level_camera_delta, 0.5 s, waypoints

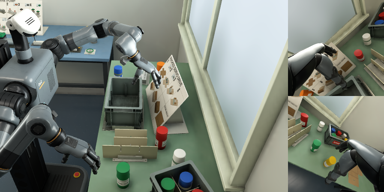R -193 765 595, -1 100 1, 100 1 -8, 96, tips 17 -13 122, 29 106 124, 6 107 125, -18 107 121. L 40 725 1039, -1 100 1, -100 -1 8, 96, tips 17 13 122, 29 -106 123, 6 -107 125, -18 -107 121. Base. Camera 1894, 3 61 79, 100 -4 0

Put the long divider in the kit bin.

R494495505499500499500 L493495505499500499500 B499500503
